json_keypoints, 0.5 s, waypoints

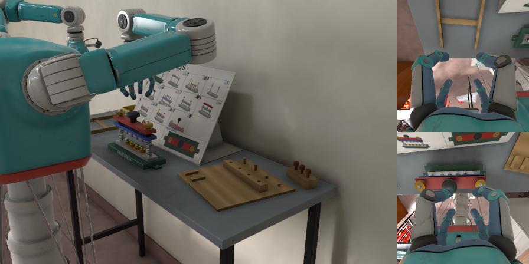R 347 -30 219, 1 0 -100, -74 -68 -1, 49, tips 0 -31 123, 32 0 123, 0 31 123, -31 0 124. L 334 368 219, 0 -1 -100, 70 -71 0, 67, tips 0 40 123, 40 0 123, 0 -40 123, -41 0 123. Base. Camera -266 -1102 506, 59 74 -32, 78 -62 -1
{"right": {"points": [346.7, -30.3, 339.5, 372.5, -6.6, 219.7, 322.2, -53.1, 219.3], "thumb": [0.0, -31.0, 122.9], "index": [31.5, 0.0, 123.0], "middle": [0.0, 30.9, 123.4], "ring": [-31.2, 0.0, 123.5]}, "left": {"points": [333.6, 368.7, 338.7, 364.2, 336.8, 218.9, 303.0, 399.1, 218.5], "thumb": [0.0, 40.3, 122.7], "index": [40.5, 0.0, 122.7], "middle": [0.0, -40.3, 122.7], "ring": [-40.6, 0.0, 122.7]}, "base": [0.0, 0.0, 0.000]}

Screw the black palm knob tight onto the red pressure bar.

{"right": {"points": [334.1, -147.4, 341.0, 359.4, -124.5, 221.1, 309.3, -170.2, 221.0], "thumb": [0.0, -29.5, 123.0], "index": [31.6, 0.0, 122.9], "middle": [0.0, 31.1, 123.3], "ring": [-30.9, 0.0, 123.5]}, "left": {"points": [333.2, 367.3, 339.1, 363.8, 336.5, 219.1, 303.4, 399.1, 219.2], "thumb": [0.0, 40.2, 122.7], "index": [40.3, 0.0, 122.7], "middle": [0.0, -41.0, 122.6], "ring": [-40.8, 0.0, 122.8]}, "base": [0.4, 0.0, 0.000]}
